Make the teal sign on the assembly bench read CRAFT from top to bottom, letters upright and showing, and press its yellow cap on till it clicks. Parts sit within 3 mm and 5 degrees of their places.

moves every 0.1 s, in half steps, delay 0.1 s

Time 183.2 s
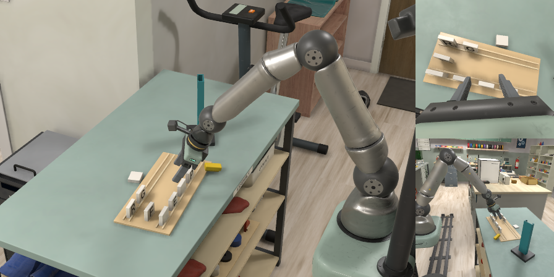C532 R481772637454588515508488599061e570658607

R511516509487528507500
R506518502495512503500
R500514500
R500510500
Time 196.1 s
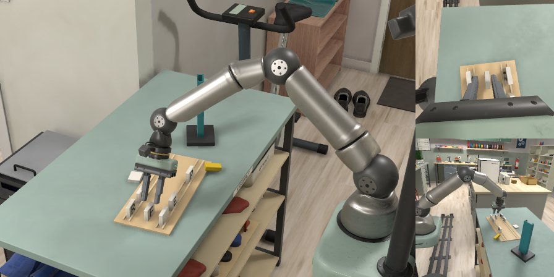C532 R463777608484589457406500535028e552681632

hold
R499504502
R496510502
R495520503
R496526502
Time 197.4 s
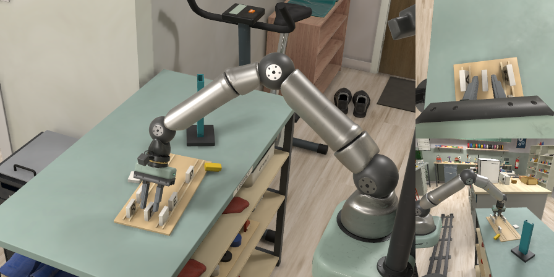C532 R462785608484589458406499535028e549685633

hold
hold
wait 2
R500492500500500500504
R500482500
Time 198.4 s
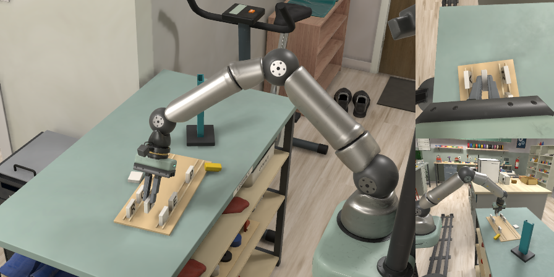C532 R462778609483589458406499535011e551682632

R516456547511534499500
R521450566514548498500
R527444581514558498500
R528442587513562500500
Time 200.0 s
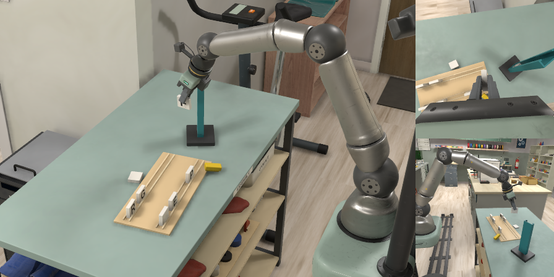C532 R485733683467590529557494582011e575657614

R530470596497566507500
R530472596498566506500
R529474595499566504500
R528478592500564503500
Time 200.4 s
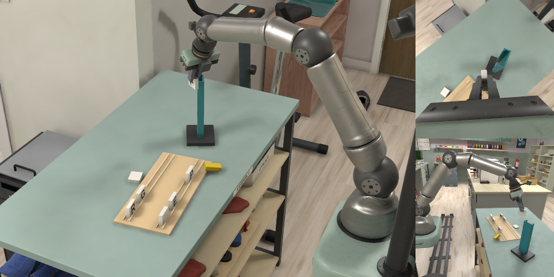C532 R491727702479590539587499550011e569661618

R524484578503554503500
R519492559504540501500
R511504534503524500500
R504516514500510500500
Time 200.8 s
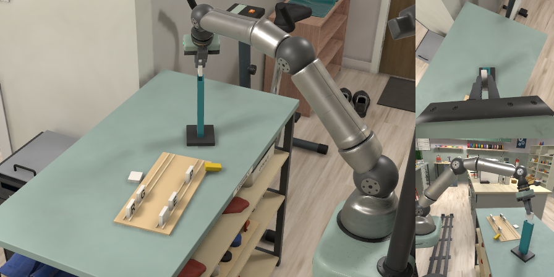C532 R497724720496589546600500509011e559670624

R502516504500504500500
R502510501
hold
hold
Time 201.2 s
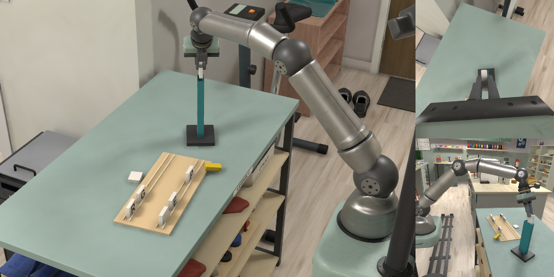C532 R497727721497589546600500506011e558672626

hold
R500504500
R500508500499500502500
R500510500
R500510500
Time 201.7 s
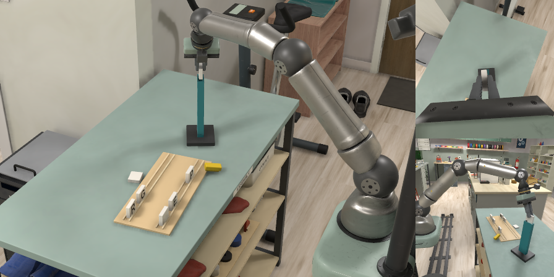C532 R497728721497589545600501506011e558672626

R500512500
R500512500
R500510500
R500510500
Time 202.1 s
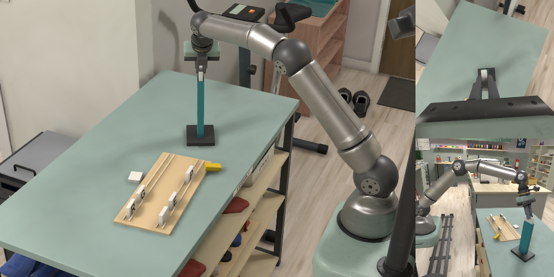C532 R497730721497589545600501506011e558672626

R500510500
R500510500
R500510500
R500510500
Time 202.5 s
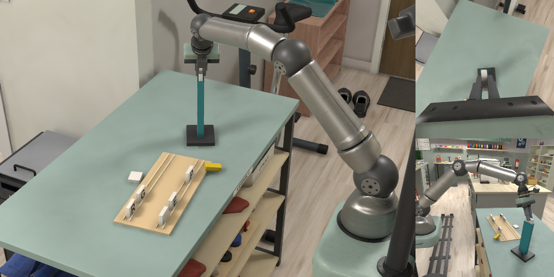C532 R497733721497589545600501506011e557672626

R500508500500500500511
hold
hold
hold
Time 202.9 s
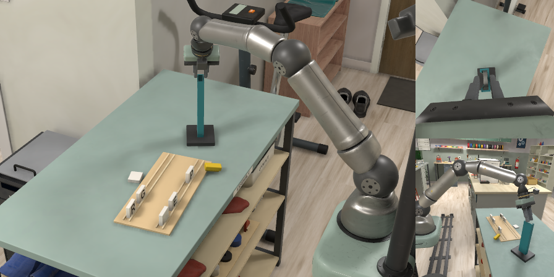C532 R497734721497589545600501506022e557672626

hold
hold
hold
R500492500
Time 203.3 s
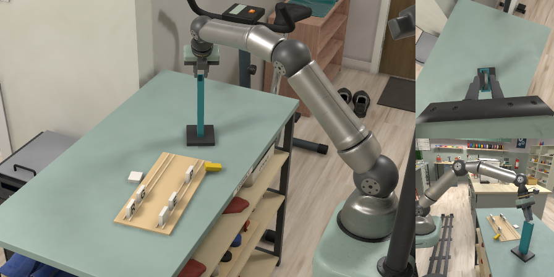C532 R497734721497589545600501506022e557672626

R500482500
R500474497
R498472490499498502500
R492484468499490502500
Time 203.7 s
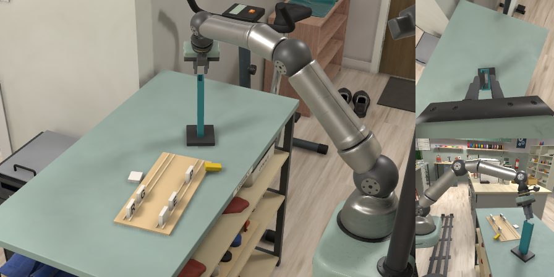C532 R497730720496589545600501506022e558672626

R488502442499482502539
R482514411497474500500
R477522392497468500500
R476526383497466500500
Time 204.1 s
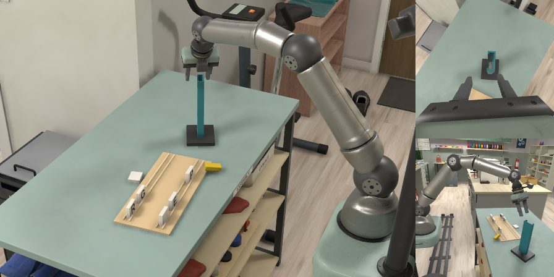C532 R494730708490590543598502519055e562665618

R474530382497464500500
R476534383497464500500
R476538383499466502500
R476540383499466502500
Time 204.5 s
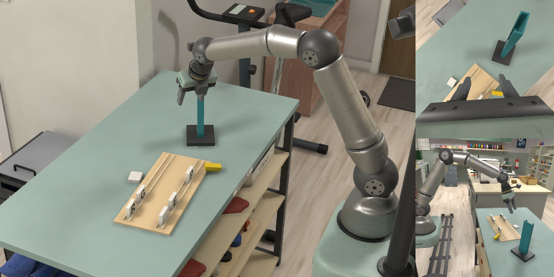C532 R489738679477590537588503547061e571658608

R475542385502466501500
R475544387502466501500
R478548387502466501500
R477550389502466501500
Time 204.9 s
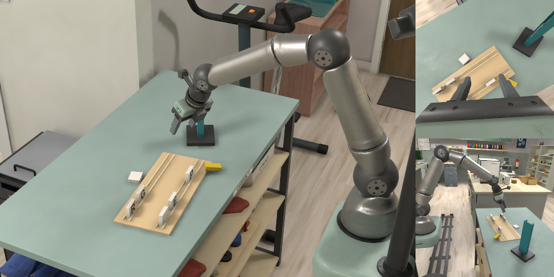C532 R483747654467589530573503569061e575654601

R477554389503468503500
R477558392503468503500
R477558392503468503500
R477560394503470503500
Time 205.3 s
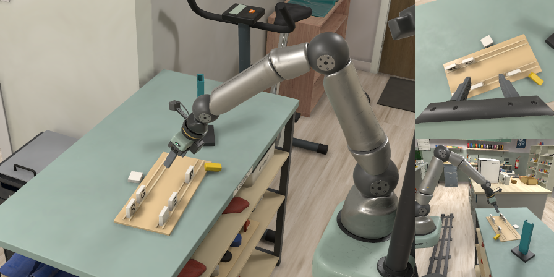C532 R478759629459588524553502585061e574655596

R479560398503470503500
R482554411503474503500
R487546430503480503500
R491536457503488503500
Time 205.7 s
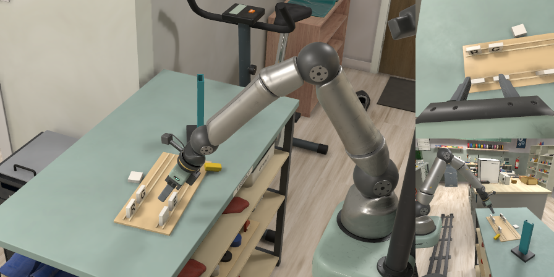C532 R474772608453587517534500594061e567658589

R497526482502494501500
R499518494
R498510499
hold
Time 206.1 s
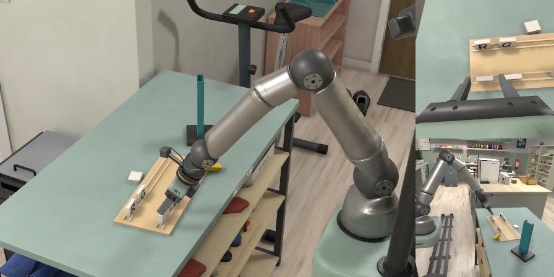C532 R473777604452586516530500595061e563661585

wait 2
R500502500
R499508502
R499516502
R497524500
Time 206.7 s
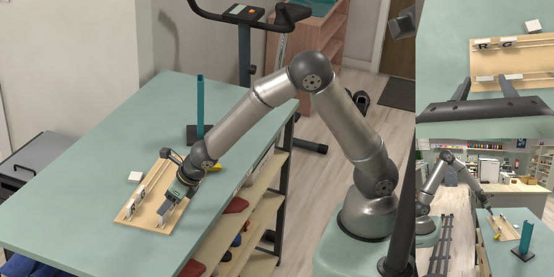C532 R473778604452586516530500595061e562661585

R497528500498502499500
R496528502
R497518503
R500510500
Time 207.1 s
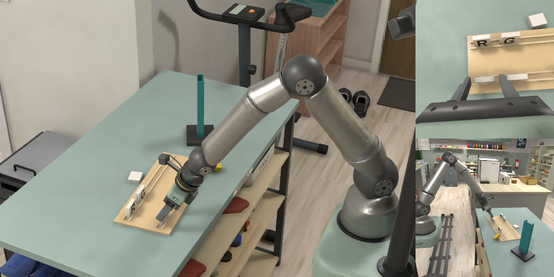C532 R473783604452587516531500595061e558664584

hold
hold
hold
R500500500500500500476
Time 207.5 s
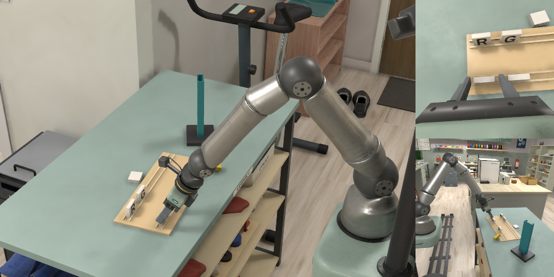C532 R472785604452587515531500595061e557665584

hold
hold
hold
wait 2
R500492500
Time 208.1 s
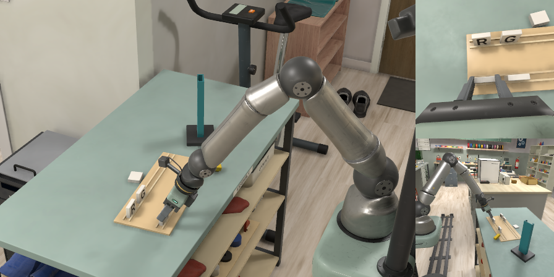C532 R472785604452587516531500595044e557665584

R500480500
R500464500
R500452503
R504450514500498500500
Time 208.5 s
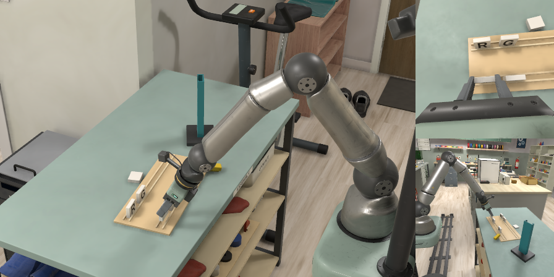C532 R472779604452587516531500595044e560663585

R506454528
R510448552500496500500
R516440572500492500500
R521434589498490499500
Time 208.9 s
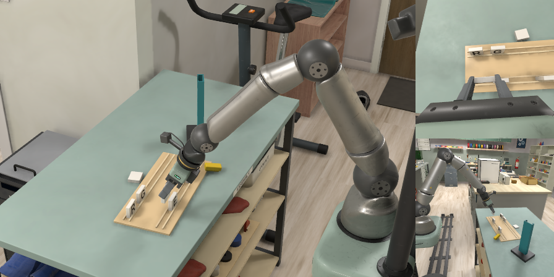C532 R474768613452586515529500596044e568658593

R520432596498492499500
R519432598500492500500
R522434600500490500500
R522436603500490500500
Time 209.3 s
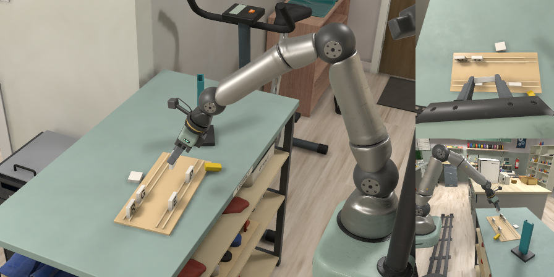C532 R479753634451587511522500598044e580653608

R521440604500490500500
R523446606500490500500e519502531
R523450608500490500500e512504533
R523452608500490500500e510508542
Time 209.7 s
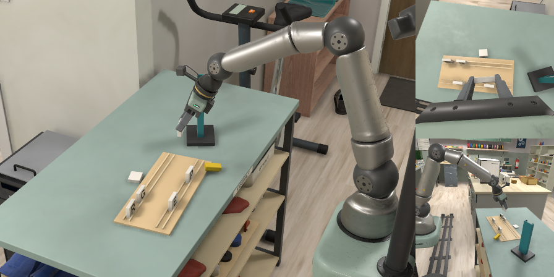C532 R484740657451587507514501599044e587653616

R523454611501490498500
R522458613502490501500
R522464613502490501500
R525470615500490500500
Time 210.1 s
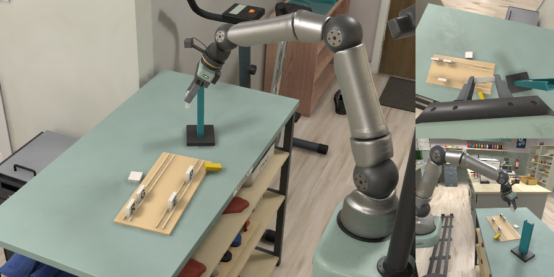C532 R488730681450587503506500600044e588656626

R525474615500488500500
R524478614502488501500
R522484610502490501500
R518492592500492503500
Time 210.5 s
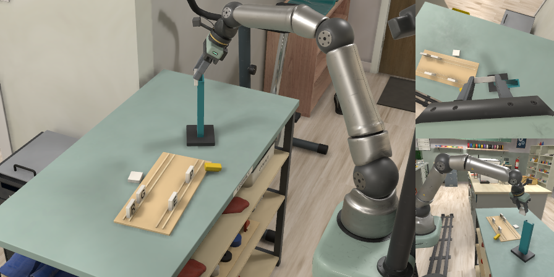C532 R493725704450587499498500600044e587664641

R515498571500494503500
R509506540
R503516518
R501516506
